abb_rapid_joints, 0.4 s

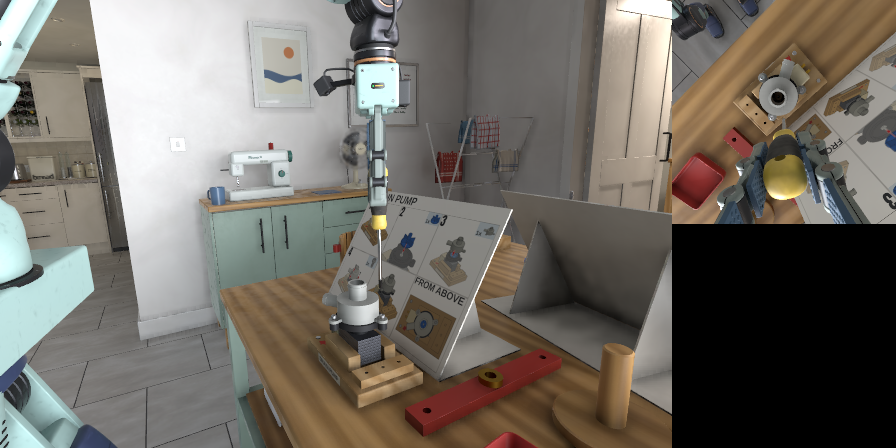R joints 9 30 23 84 -12 69 30, 562 62 306, -1 0 -100, 26 97 0, 30. Torso joints 370. Base. Camera 362 -501 374, 22 95 -20, 97 -23 -4
MoveAbsJ [9.2,29.7,22.8,84.0,-11.7,69.0,30.0], vmax, fine, tool0;
g_MoveTo 30.3;
Set_torso [369.6];
Set_base [0.0,0.0,0.0];

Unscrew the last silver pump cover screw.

MoveAbsJ [-1.8,28.9,11.6,83.3,-5.8,68.5,81.1], vmax, fine, tool0;
g_MoveTo 21.4;
